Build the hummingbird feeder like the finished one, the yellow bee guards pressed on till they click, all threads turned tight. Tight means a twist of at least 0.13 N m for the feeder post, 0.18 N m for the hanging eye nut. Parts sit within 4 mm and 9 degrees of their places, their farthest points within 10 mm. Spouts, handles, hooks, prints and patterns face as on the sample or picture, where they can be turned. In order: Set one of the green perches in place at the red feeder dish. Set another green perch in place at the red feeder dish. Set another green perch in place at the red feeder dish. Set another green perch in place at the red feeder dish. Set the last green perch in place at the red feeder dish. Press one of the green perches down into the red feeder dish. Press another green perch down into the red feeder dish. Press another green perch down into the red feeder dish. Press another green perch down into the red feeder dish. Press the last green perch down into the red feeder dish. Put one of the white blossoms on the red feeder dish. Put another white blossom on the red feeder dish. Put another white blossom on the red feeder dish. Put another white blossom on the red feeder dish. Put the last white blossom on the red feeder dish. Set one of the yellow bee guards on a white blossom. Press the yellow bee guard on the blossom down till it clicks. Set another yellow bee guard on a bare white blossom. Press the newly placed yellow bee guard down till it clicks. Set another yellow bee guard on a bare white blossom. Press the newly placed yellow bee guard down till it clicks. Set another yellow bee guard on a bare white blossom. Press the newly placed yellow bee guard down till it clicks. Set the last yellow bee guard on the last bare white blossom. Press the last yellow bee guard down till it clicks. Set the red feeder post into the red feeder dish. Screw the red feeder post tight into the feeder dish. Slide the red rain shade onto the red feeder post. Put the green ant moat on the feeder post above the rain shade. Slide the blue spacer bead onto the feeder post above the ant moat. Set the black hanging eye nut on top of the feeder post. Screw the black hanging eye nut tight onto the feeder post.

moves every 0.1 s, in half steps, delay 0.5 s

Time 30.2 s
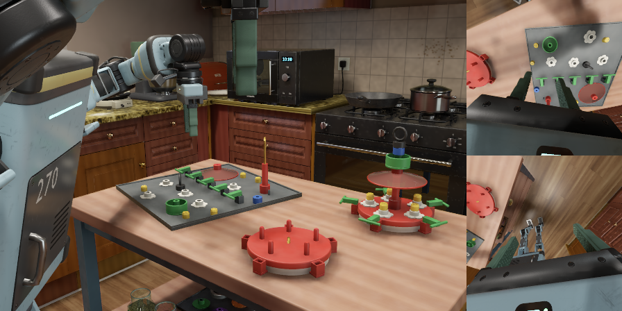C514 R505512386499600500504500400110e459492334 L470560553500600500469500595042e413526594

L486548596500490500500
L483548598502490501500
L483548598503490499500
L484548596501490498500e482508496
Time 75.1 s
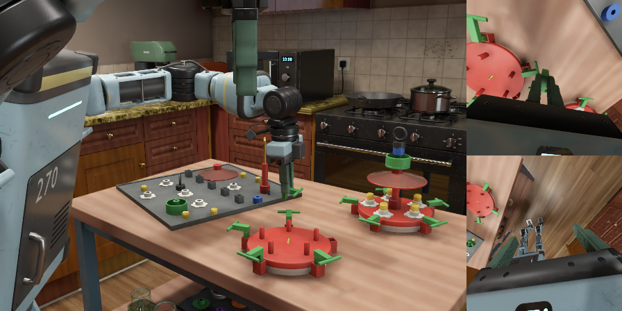C514 R505512386499600500504500400110e459492334 L533590520506600501546496589012e467526565

L541502442499462497500
L541502442499462497500e529500425
L538502444496466498500e523502427
L529500458496474498500
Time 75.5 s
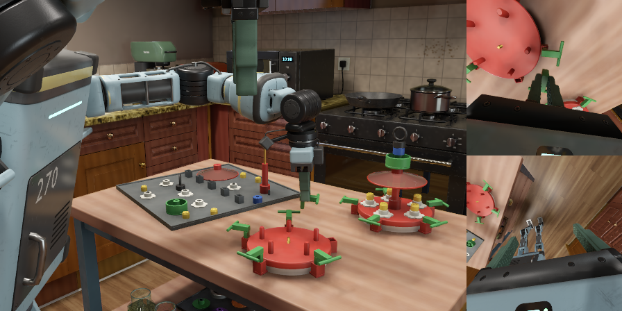C514 R505512386500600500504500400110e459492334 L542590507506600502519497598012e475527552

L520498474499482497500
L507504488
hold
hold
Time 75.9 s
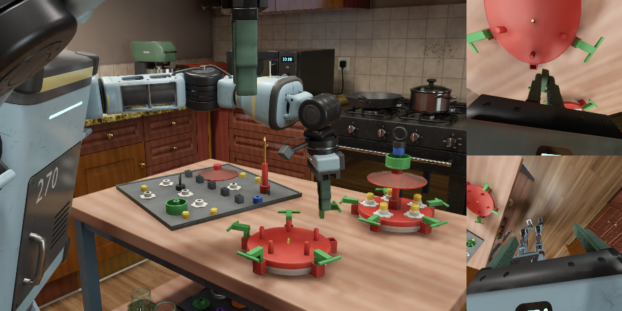C514 R505512386499600500504500400110e460492334 L551591495507600503490498600012e482528536

hold
hold
L502514501
L502528501
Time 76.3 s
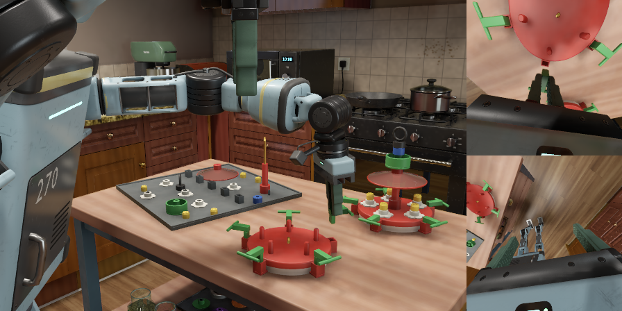C514 R505512386499600500504500400110e460492334 L555591490508600503479499598012e484529527

L502536501
L502532501
L500526500
L500518500
L500512500
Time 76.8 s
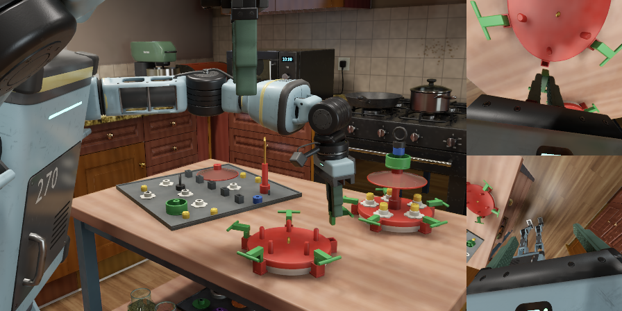C514 R505512386500600500504500400110e459492334 L555593490508600502480499598012e484529527

L500512500
L500514500
L500514500
hold
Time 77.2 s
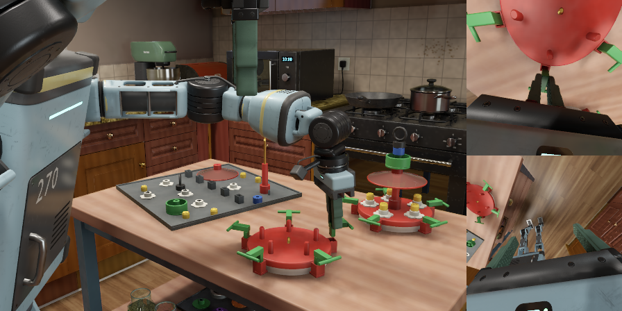C514 R505512386499600500504500400110e460493334 L555599490508600503480499598012e485533526

hold
hold
L500502500500500500510
hold
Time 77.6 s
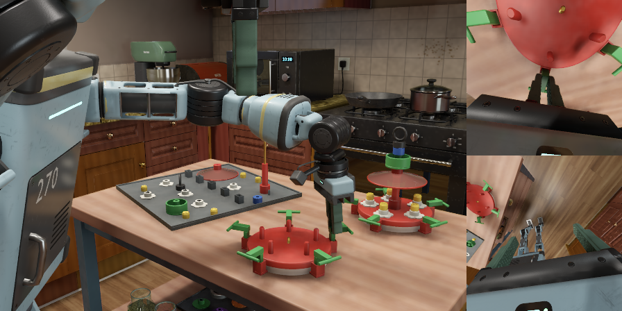C514 R505512386500600500504500400110e459492334 L555602490508600502480499598012e485535526

L500502500
hold
L500492500
L500480500
L495464502500502500500
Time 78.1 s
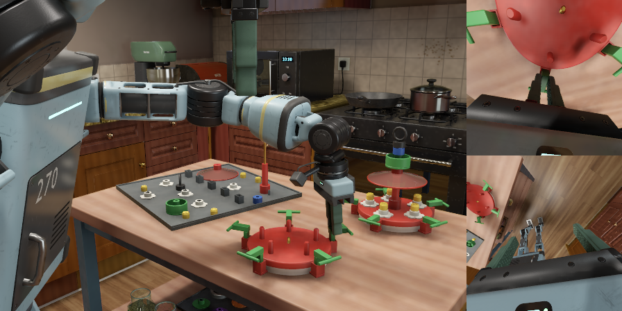C514 R505512386499600500504500400110e460493334 L555603490508600502480499598019e485535526

L484454506502506501500e496466524
L462462512503514503500e490466542
L435484517506522507500e485476559
L417508525509528510540e480488565
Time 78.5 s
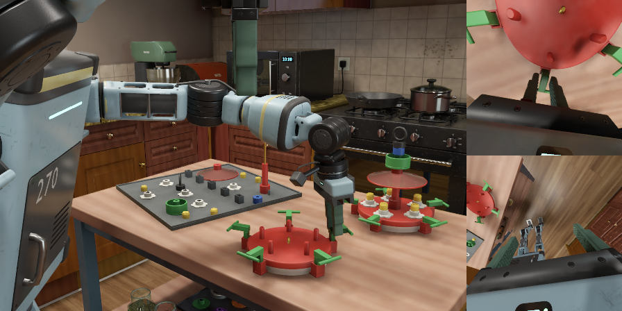C514 R505512386499600500504500400110e460492334 L555602490508600502480499598022e485535526

L413522525508530512540
L428520521506526511540
L448520514505518509540
L473514508503510503537
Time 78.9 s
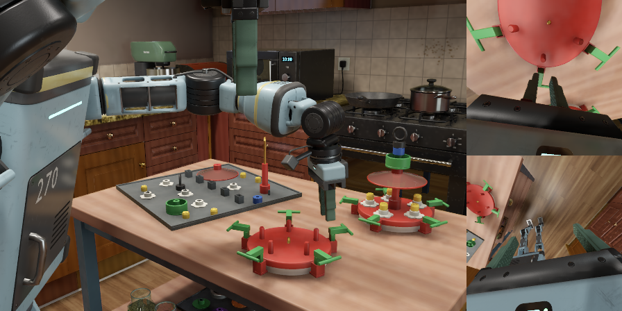C514 R505511386500600500504500400110e459492334 L549594491507600504487497599022e483529531

L490506502
L497502501
L500500500499500502500
hold
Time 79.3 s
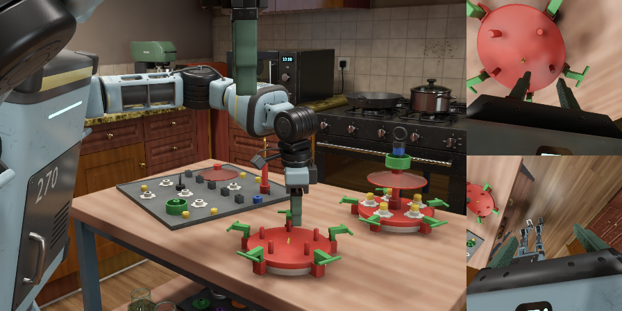C514 R505512386499600500504500400110e459492334 L533597496501600508507492599059e479528544

hold
L500510500504500500500
L500518500509500500500
L500520500504500500500
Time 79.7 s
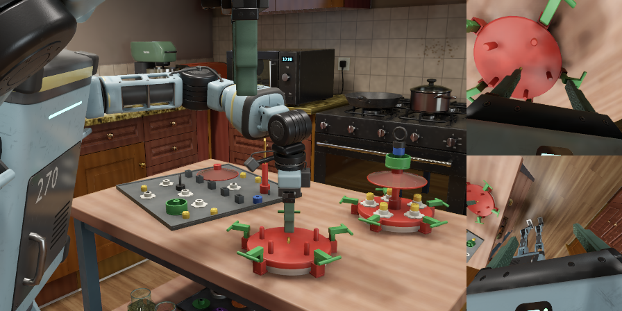C514 R505512386499600500504500400110e459492334 L530599497500600509510491599089e478529546

L500518500496500500500
L499520502491500500500
L499526502488500501500
L499532502486500502500
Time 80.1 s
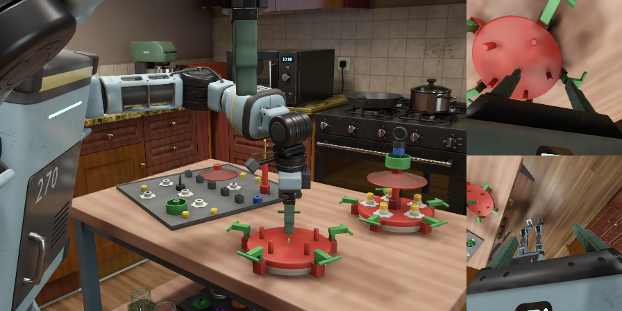C514 R505512386500600500504500400110e459492334 L530600497500599511510489599089e479529546

L499538502486500502500
L499538502490500502500
L499538502492500503500
L499538502
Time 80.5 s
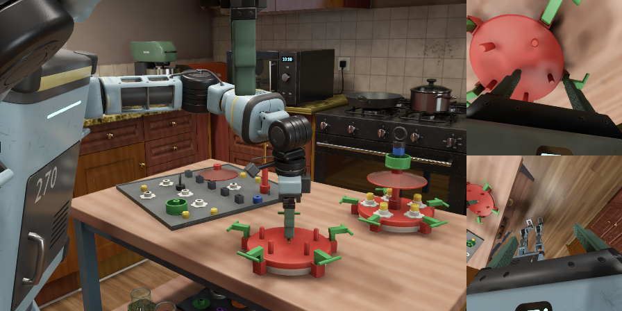C514 R505512386500600500504500400110e459492334 L530602497500600508510492599089e479531546

hold
hold
L499526502497500501500e498504504
L499516502495500502500
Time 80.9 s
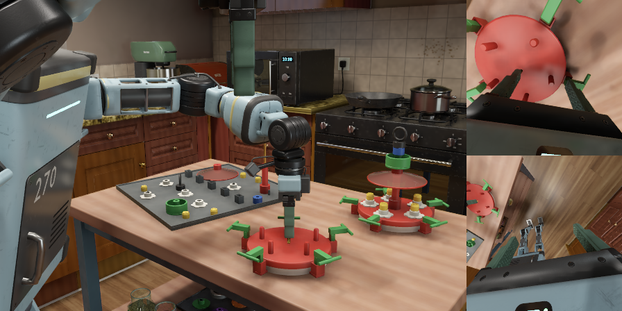C514 R504512386500600500504500400110e460492334 L530603497500600497510503599089e477533549

L499508502
L497500501497500501500
L498490499498502499500
L499478497498504499500
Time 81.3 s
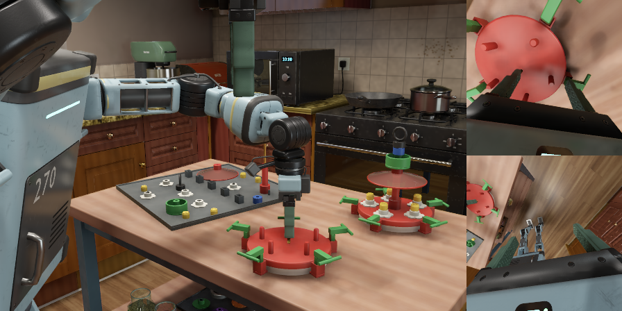C514 R504512386499600500504500400110e460493334 L530603497499600497510503599089e477534549

L496466489497510501500
L490468478499516502500
L484478467499526502500
L482488461499532502500
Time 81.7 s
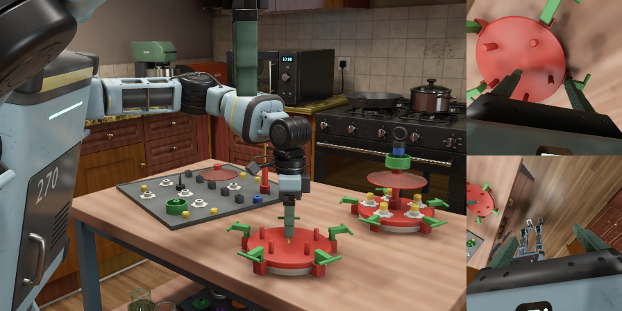C514 R505512386499600500504500400110e460493334 L530603497498600497510503599089e477533550

L481498459497534501500
L481504459497536501500e509498480
L482508457498536499500
L482508457500534500500
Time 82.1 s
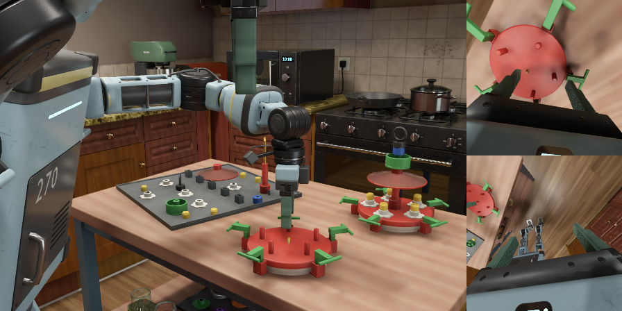C514 R505511386500600500504500400110e459492334 L529596494498600496519504598089e476530550

L481512459499532502500
L485512465497530501500
L489510475497522501500
L493510486499512502500
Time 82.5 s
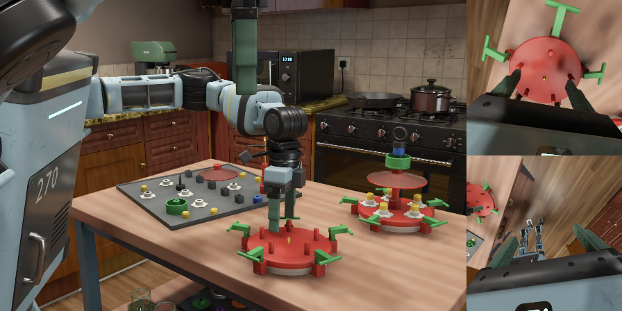C514 R505511386500600500504500400110e459492334 L525596485496600495544506589089e478530546

L496516494497504503500
L499520497493502506500
L500520500497500503500
L500518500503500497500
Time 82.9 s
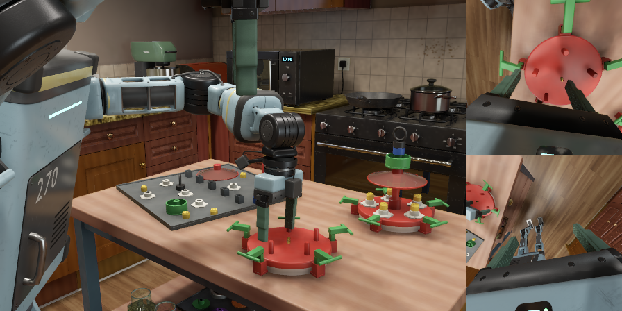C514 R505512386500600500504500400110e459492334 L521598477494600495564507577089e480531541

L497522501508500492500
L497528501510500491500
L498532499510500491500
L498536499510500493500
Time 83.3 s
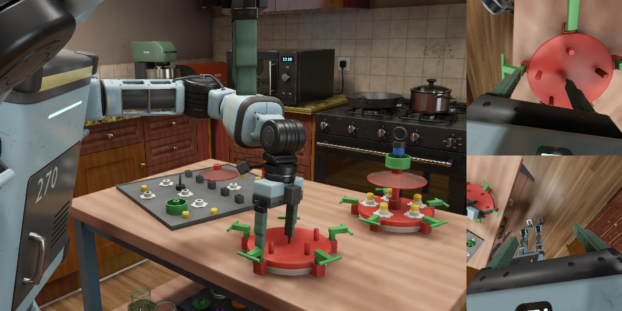C514 R505512386500600500504500400110e459492334 L521601475492599492566511574089e481533540

L497538501509500495500e506504487
L497540501508500497500
L497538501504500500500
hold
